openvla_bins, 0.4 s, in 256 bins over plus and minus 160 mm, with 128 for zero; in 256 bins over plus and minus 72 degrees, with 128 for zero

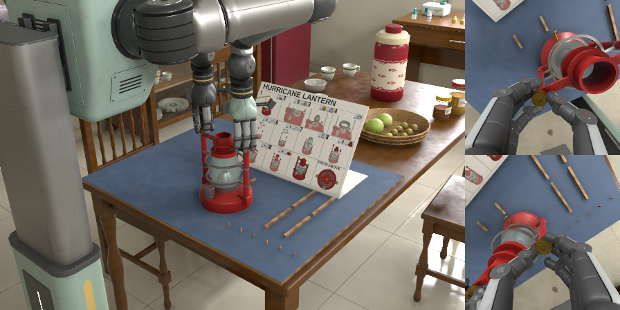R 30 -32 1483, 3 90 44, 23 42 -88, 15, tips 0 -15 147, 23 11 149, 0 18 150, -23 8 146. L -84 -83 1594, 2 89 45, 24 43 -87, 18, tips 0 14 145, 23 -9 147, 0 -22 152, -23 -4 147. Base. Camera 863, -3 -90 -44

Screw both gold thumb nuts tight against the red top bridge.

129 127 131 129 168 148 7 128 126 127 128 129 129 127 127 128 128 128 128 126 129 125 130 168 147 6 128 135 134 128 128 128 128 128 128 127 126 128 128 128 128
